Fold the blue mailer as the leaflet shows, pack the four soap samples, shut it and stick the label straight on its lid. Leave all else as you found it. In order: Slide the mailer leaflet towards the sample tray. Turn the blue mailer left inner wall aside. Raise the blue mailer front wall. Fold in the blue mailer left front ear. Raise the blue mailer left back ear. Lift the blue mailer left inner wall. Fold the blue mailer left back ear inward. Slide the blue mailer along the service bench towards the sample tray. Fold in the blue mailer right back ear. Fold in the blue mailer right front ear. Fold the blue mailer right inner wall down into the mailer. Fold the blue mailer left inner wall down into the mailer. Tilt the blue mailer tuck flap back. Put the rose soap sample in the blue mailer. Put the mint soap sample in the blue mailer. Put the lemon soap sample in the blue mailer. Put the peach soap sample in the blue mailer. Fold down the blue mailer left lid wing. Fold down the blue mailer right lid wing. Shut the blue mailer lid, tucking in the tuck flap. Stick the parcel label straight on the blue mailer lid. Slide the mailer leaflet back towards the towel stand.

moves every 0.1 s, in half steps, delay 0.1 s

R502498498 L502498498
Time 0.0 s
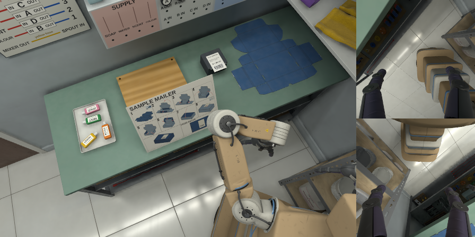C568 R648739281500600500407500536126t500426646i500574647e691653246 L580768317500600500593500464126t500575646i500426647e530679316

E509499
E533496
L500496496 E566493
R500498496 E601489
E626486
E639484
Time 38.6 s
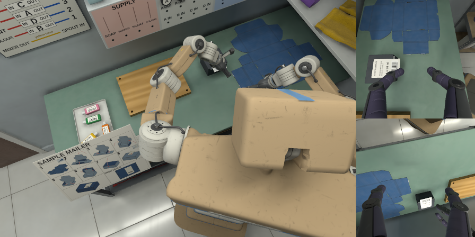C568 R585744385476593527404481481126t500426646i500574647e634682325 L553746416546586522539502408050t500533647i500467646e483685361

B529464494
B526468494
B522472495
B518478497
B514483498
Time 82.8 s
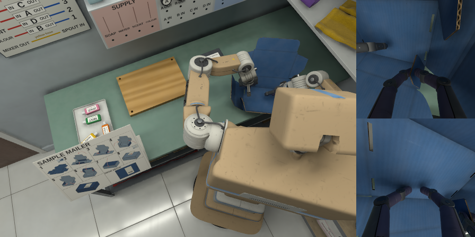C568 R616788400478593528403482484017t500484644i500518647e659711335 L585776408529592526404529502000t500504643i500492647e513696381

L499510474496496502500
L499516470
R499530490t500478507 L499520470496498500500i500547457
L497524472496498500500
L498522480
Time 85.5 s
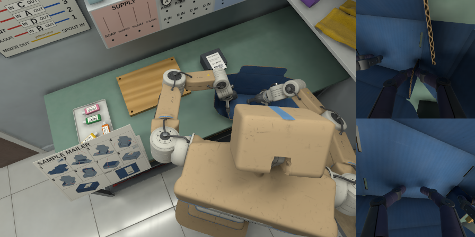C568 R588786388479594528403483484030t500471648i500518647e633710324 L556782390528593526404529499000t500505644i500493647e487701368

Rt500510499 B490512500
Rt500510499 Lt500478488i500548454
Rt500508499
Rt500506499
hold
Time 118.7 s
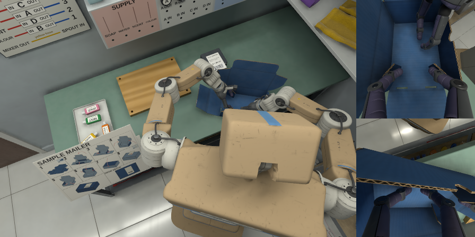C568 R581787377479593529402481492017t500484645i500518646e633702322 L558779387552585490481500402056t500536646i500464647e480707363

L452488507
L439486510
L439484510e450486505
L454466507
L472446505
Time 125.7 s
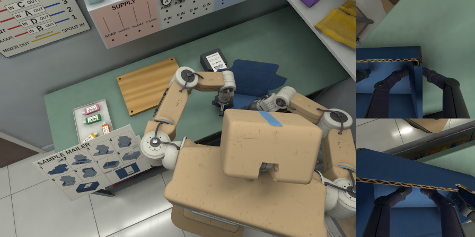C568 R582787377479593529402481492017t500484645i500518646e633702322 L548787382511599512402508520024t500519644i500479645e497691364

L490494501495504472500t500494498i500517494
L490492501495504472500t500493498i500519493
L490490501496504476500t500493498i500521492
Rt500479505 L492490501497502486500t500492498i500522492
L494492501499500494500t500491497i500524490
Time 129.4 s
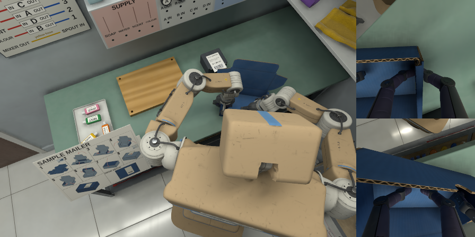C568 R581787377479593529402481491018t500483645i500518646e633702322 L548786383498599514402496519002t500513645i500494642e505691361

Rt500480506 Lt500469480i500533478
hold
R505518493t500486505 L498502498t500470482i500531480
R502502496498500500500t500494503i500499500 L498502498499502490500t500475487i500525487
R500480498500500500500 L498500496500506476500t500480490i500517492
R496448500 L494500497499506468500t500483492i500513496
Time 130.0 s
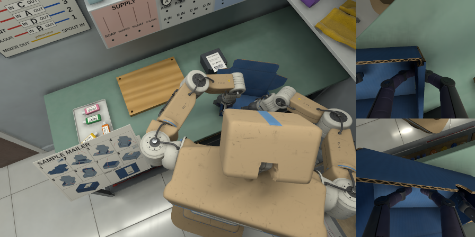C568 R582787377479594529402481491017t500484645i500518646e633702322 L548786383497599515402494519002t500513645i500494642e505691361

R496418498t500499500 L492500497499506466500t500485493i500510497
R498406496t500503499 L492500497499506466500t500487494i500509497
R498406498 L491502495500506466500t500489495i500509497
R481430512502498522500t500503499 L492502497500504476500i500509497e438512504
R461462528507496550500 Lt500490496e474504501
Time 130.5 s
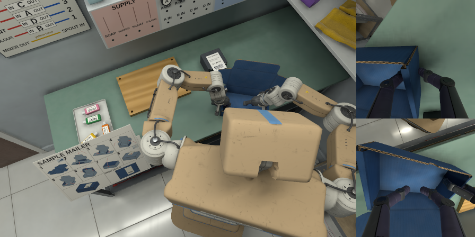C568 R581769378479593530402481492020t500480647i500517646e636692324 L548786383526595515405522524005t500512645i500491644e482693367

R452484539511496565500 Lt500491496i500510496
R448488544515496569500 L500500496t500492497
R436492545515498565500 Li500510496
R420498544514498559500 Lt500493497
R403506536510498539500
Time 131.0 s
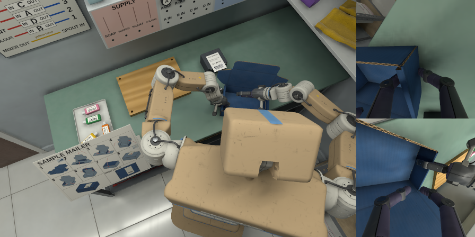C568 R567763388436569535424437485018t500482646i500517646e642703318 L547786383530594514407526524005t500511645i500490645e478693367

R396516525506500517500 Li500509496
R425512512
R466506501 Lt500492497i500511496
hold
hold
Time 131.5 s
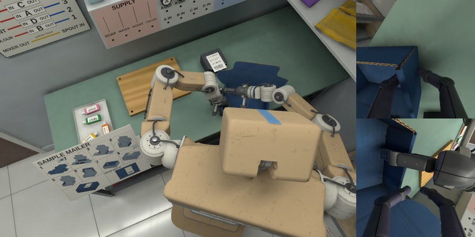C568 R547765394425555537436426482018t500482646i500517646e627710321 L547786383531594514407527525005t500511644i500489645e478693367

hold
hold
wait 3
R543484488t500499500i500501500e540488494 Lt500495498i500507497
R584474479500498498500 L502496496t500499500i500501500
R603476467496500482500 Lt500502500i500498500
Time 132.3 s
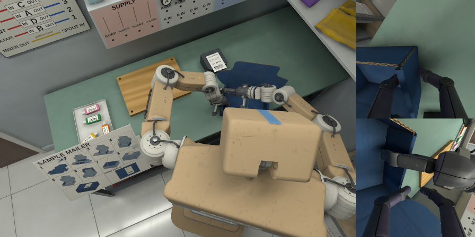C568 R550764393426555538436426482018t500482646i500517646e630710320 L547786383531594514407527525006t500511645i500489645e478693367

R590486461490500463500 L502486498t500504500i500497500
R574496454487502447500 L500440498t500508500i500492500
R562508453486502437500 L496396498498498498500t500510500i500490500
R556522454487502435500 L486392499490482483500t500507501i500492501e444446506
R552534458488504437500 L476410498478464464500
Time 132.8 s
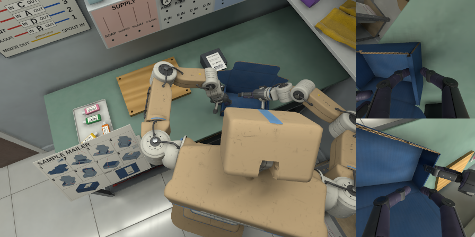C568 R573763384449579533414450488020t500481646i500518646e643698319 L547775382531594514407527524022t500520645i500482646e476686368

R539562470491504455500 L468438499468452447500t500501501
R524584483495502474500 L462462502462448440500
R511582491497500490500 L461468508459446436500
R506558495e482524500 L461466514457448432500
R502540496 L460460522454452428500
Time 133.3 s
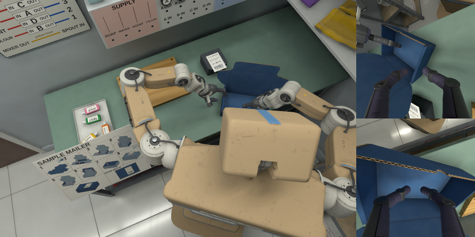C568 R582780378478593528402479492020t500481646i500518646e636699322 L541760383564576509427564476029t500523646i500477647e445690361

R502524496 L461454532452458429500
R502518496 L463446548450462429500
R502516498 L464440560446468429500e479534468
R500514498 L474430575443478434500
R500514496 L487422588438488444500
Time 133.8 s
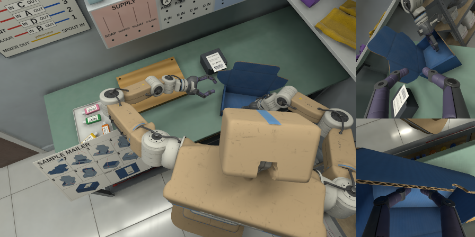C568 R582787378478593529402480492018t500483645i500518646e634702322 L532747393594531515489568427029t500523646i500477647e427700347

R502514496 L515416587432504465500
Rt500495503 L542412576428520485500
Rt500493504 L573420543431532515500
Rt500491504 L584434512439538536500
Rt500489505 L558456496465526532500
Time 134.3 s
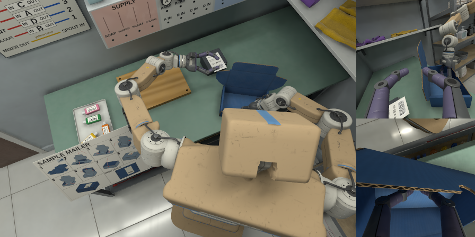C568 R582788378479593529402480492013t500488643i500518646e634702322 L538727412599514495493515401029t500523646i500477647e446698360

Rt500487505
Rt500486506
Rt500484506 L498498496500500502500
Rt500484505
Rt500484505 L504498498
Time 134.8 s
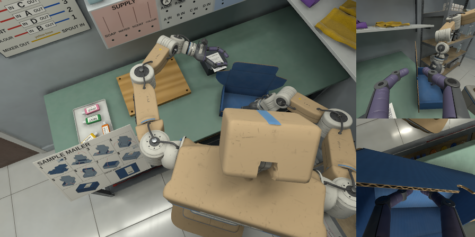C568 R582788378478593529402480492015t500486644i500518646e634702322 L544722411595526481481497402029t500523646i500477647e459688366

Rt500483505
Rt500482505 L506500495t500495500i500505500
Rt500481505 L527506489502498500500
L550512481t500495500i500505500
Rt500480505 L560514478504498500500t500495500i500505500
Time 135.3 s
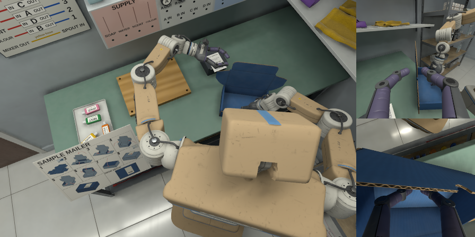C568 R582788378478593529402480492016t500485645i500518646e633702322 L547723411595526481481497402023t500519646i500480647e460688366

L554514480t500495500i500505500
Rt500479505 L531506489502496500500t500495500i500505500
Rt500479506 L513502493t500495500i500505500
Lt500495500i500505500
R506514495 Lt500495500i500505500
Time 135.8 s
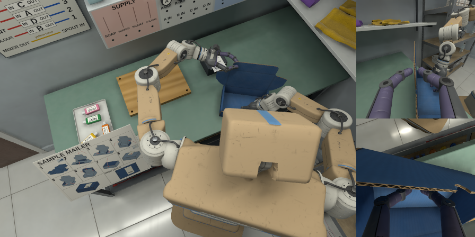C568 R582787378478593529402480492017t500484645i500518646e633702322 L557726407595526483483499401008t500512646i500487647e462692366

L502496498t500495500i500506500
L502496496506502499500t500496500i500506500
L501498490540502494500t500493497i500511495e469502493
L500500484575500486500t500481488i500528482e442510486
L498500480579500486500t500471479i500541467
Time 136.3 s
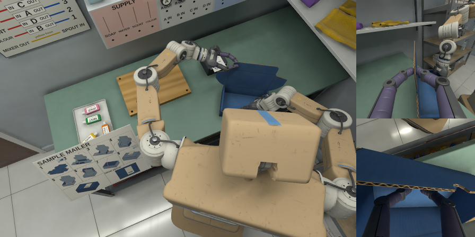C568 R581787378478593529402480492018t500483645i500518646e633702322 L557726407595526485482510402000t500507647i500492648e460692366

L498500482565500487500t500469478i500544464
L499500486559500490500t500470479
L497502486557500490500
L497504486557500490500
L499506486559500488500
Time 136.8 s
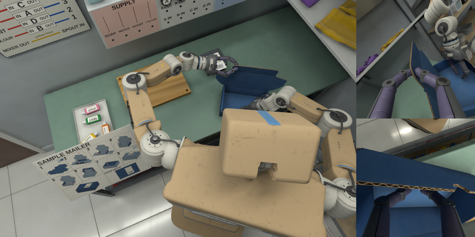C568 R581787378478593529402480492018t500483645i500518646e633702322 L556726403598520500486565425000t500506645i500492646e449696362

Rt500480504 L497506486559500490500
L496508484561500490500
L498514480575500486500e495524490
Rt500480505 L496522478591500485500
L496528478587500485500
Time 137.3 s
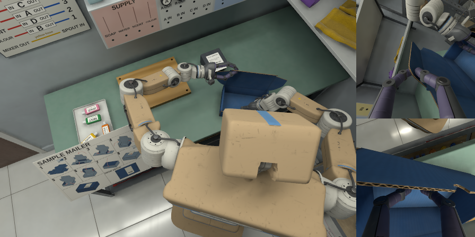C568 R581787378478593529402480492018t500483645i500518646e633702322 L556729399599508508495595471000t500506645i500492647e445701358

L496530482573500486500
L499532486555500490500
L499534492544500494500
L500534498530500495500
Rt500481505 L500532502520500498500
